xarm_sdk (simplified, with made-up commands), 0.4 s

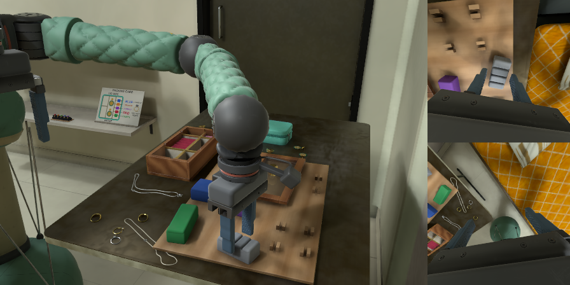R 773 -68 246, 0 0 -100, 0 -100 0, 110. L 962 219 42, 0 0 -100, 15 -99 0, 50. Camera 1320 -184 441, -66 64 -38, 70 72 -1
right.set_servo_cartesian([772.8, -67.8, 246.1, -180.0, -0.2, 0.0])
right.set_gripper_position(850)
left.set_servo_cartesian([961.7, 219.0, 41.9, -179.8, 0.0, 8.9])
left.set_gripper_position(389)

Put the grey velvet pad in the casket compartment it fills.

right.set_servo_cartesian([772.4, -67.9, 246.5, -180.0, -0.2, 0.1])
left.set_servo_cartesian([962.1, 218.7, 41.8, -179.8, 0.0, 8.9])
left.set_gripper_position(211)
